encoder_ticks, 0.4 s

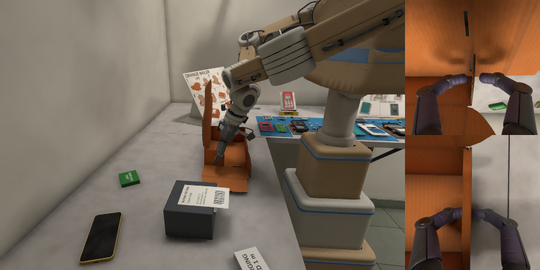R joints 72 9 -119 91 -55 -44 -97, 397 -131 15, 43 -2 -90, -6 -100 -1, 4, tips 0 -17 131, 0 4 130. L joints 66 12 -96 81 -62 -38 58, 432 102 39, 34 -5 -94, 5 100 -3, 19, tips 0 19 129, 0 -16 130. Torso joints 593. Base. Camera 414 800 412, 9 -92 -38, -100 -9 -1
2868,2154,697,3087,1424,1542,947,4,0,-17,131,0,4,130,2800,2181,956,2965,1344,1611,2710,19,0,19,129,0,-16,130,593,0,0,2048

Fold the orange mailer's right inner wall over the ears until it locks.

2869,2155,696,3089,1427,1541,946,0,0,-1,122,0,-20,111,2800,2181,956,2965,1344,1611,2709,9,0,14,130,0,-11,131,593,0,0,2048
